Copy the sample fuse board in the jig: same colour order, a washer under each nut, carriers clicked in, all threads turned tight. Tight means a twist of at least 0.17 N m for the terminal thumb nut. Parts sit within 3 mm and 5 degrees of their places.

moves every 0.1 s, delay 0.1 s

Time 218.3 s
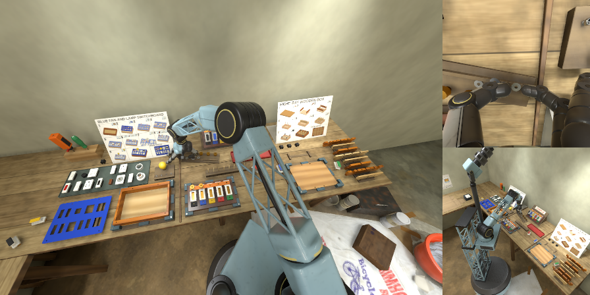C552 R439707392500600500401500489017t500479658i530623659m500519660r470624657e513571332 E535552

R501501499
Rt500504500m500496500
Rt500503500m500496500
Rt500500499i500499501m500498499
Rt500501498i500494505m500495497r500496503
Rt500502498i500493506r500491507
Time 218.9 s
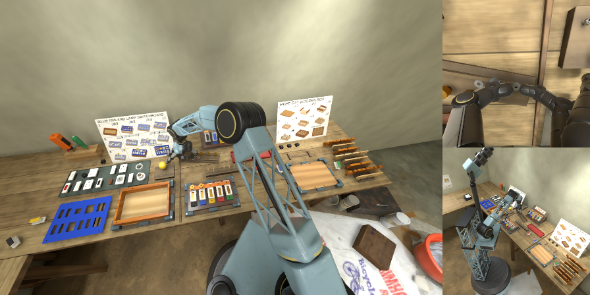C552 R439707392500600500401500489010t500482658i530624657m500516660r470624658e513571332 E535552

Rt500503499i500492506m500494498r500490508
Ri500492506r500493505
Ri500492506r500497502
Ri500492505
Ri500492505r500501499
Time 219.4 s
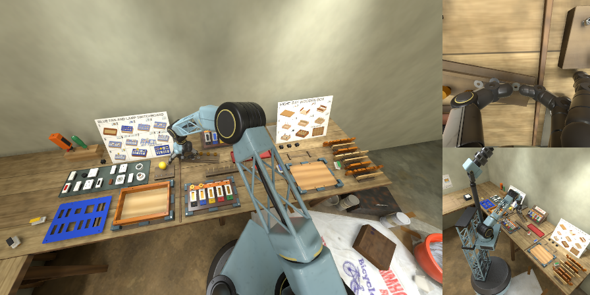C552 R439707392500600500401500489010t500482658i530612667m500515660r470606671e513571332 E535552

R501499500i500492505
R500492500i500492505
R500483499t500504498i500492504m500494497
R503469496499497499500i500493503
R508460491499493499500i500494503
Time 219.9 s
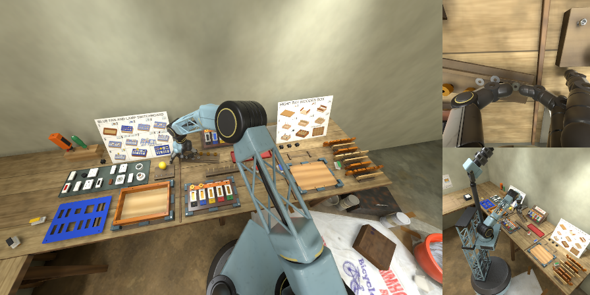C552 R439703392500600500401500489010t500481658i530601674m500515660r470603674e514568331 E535552

R514462484498486500500
R519471476497479500500
R526483470496472500500
R531492463496466501500
R534497460495464502500
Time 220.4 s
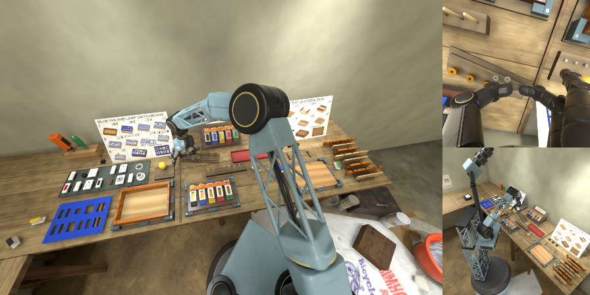C552 R449687380501600496412499453010t500481658i530595676m500515660r470603674e529552326 E535552

R534498459495464502500
R533499460494463502500
R533500459494463502500
R534500459494463503500
R533500460494464504500
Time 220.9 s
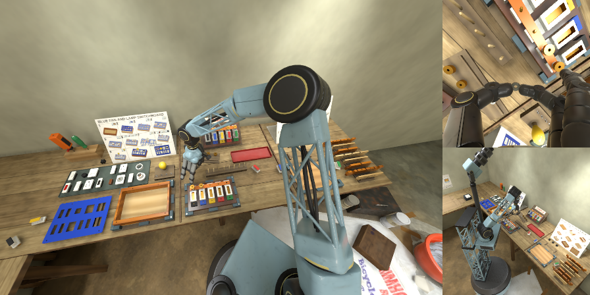C552 R467686358502599490462491408010t500481658i530595676m500515660r470603674e549544324 E535552

R531500463495467504500
R527501467495471504500
R521507474496478503500
R515514483497485502500
R508519491498492501500
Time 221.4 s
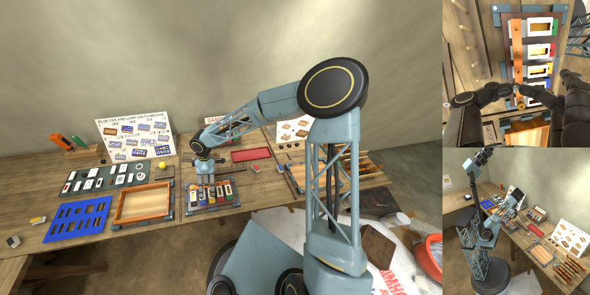C552 R481688342503599484514484402010t500481658i530595676m500515660r470603674e562544325 E535552

R503519496
R501514498499499500500
R501507499
R501503499
hold
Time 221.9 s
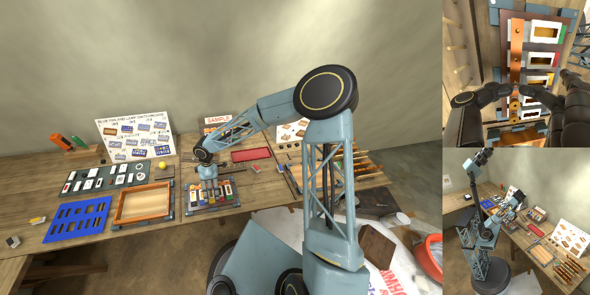C552 R482696340503598482519482403010t500481658i530595676m500515660r470603674e561548328 E535552

hold
R501500500
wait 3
R501502499
R501503499501500500500
R500504499
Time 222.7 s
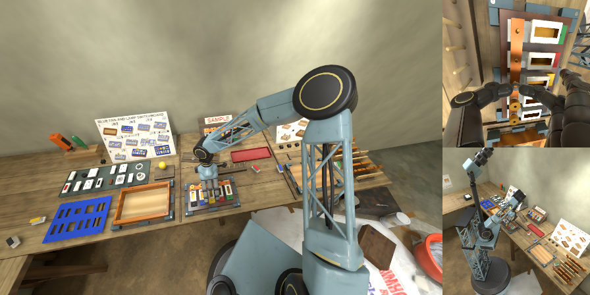C552 R482696340503598483519482403010t500481658i530595676m500515660r470603674e561548328 E535552

R500504499
R501505500
R502505500
R501504499
R501499500
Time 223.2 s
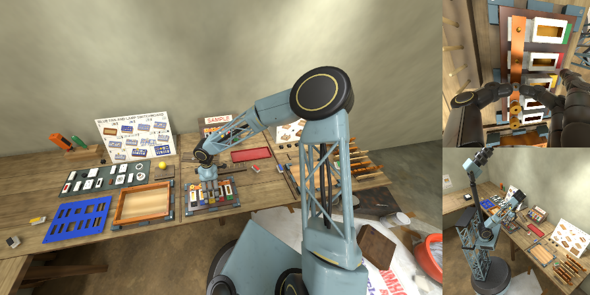C552 R482699340503599483519483403010t500482658i530595676m500515660r470603674e560549329 E535552

hold
hold
hold
hold
R501500499
hold
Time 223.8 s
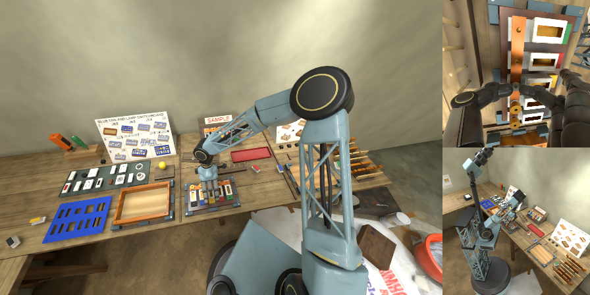C552 R482698340503599483519483403010t500482658i530595676m500515660r470603674e560549329 E535552

R501500498
hold
hold
R501501499
R501502499
R501503499
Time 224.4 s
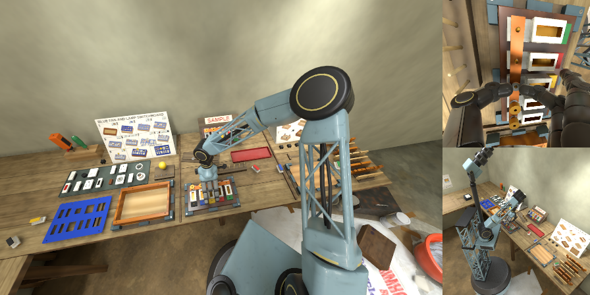C552 R482698340503599483519483403010t500482658i530595676m500515660r470603674e560549329 E535552

R501499499
hold
hold
hold
hold
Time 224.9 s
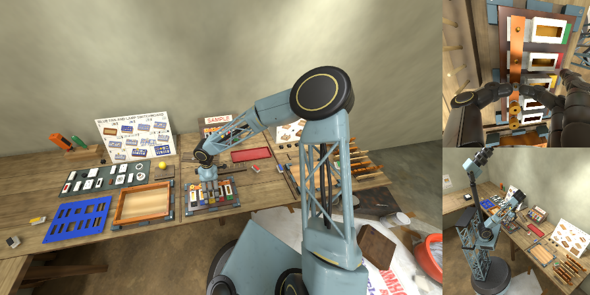C552 R482698340503599483519483403010t500481658i530595676m500515660r470603674e560549329 E535552

hold
R501500499
R501501498
hold
R502500499
R502500500
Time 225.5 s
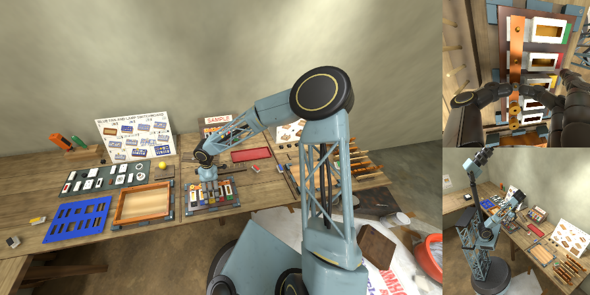C552 R482698340503599483519483403010t500481658i530595676m500514660r470603674e560549329 E535552

R502500501
R501500501
R499500501m500495498
R499500500
R499500499
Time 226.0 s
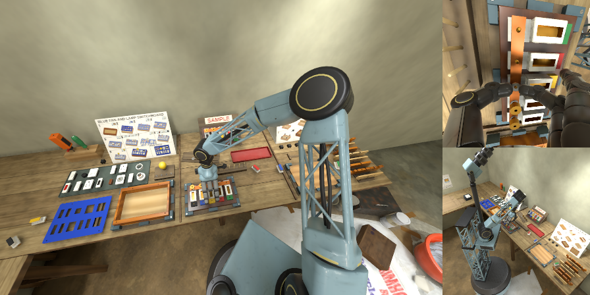C552 R482698340504599483519483403009t500482658i530595676m500514660r470603674e560549329 E535552

R500500498i500502499m500495498r500507496
R500500498i500504498r500508495
Ri500505497
R501500499
Ri500499500r500501499
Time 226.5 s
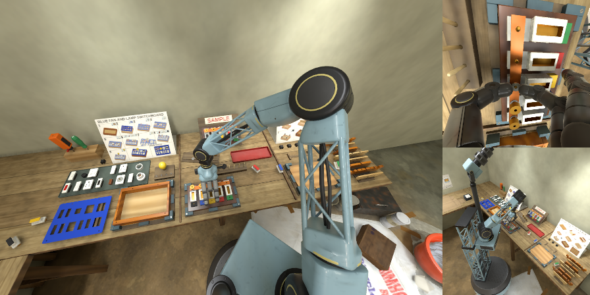C552 R482698340503599483519483403009t500482658i530599674m500514660r470609669e560549329 E535552

hold
Ri500497502r500499501
Ri500497502r500496502
hold
R501501499
R501502499r500495503
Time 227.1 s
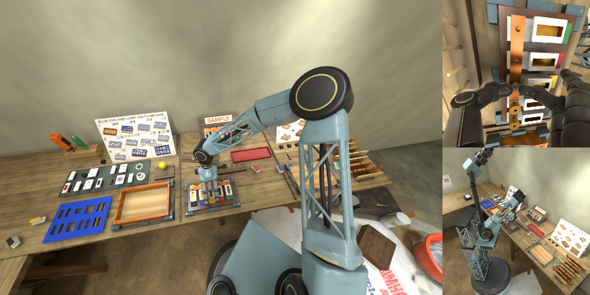C552 R482699340503599483519483403009t500482658i530595676m500514660r470605672e560549329 E535552

R501503499r500494503
R501503499
R501500499
Rr500497501
hold
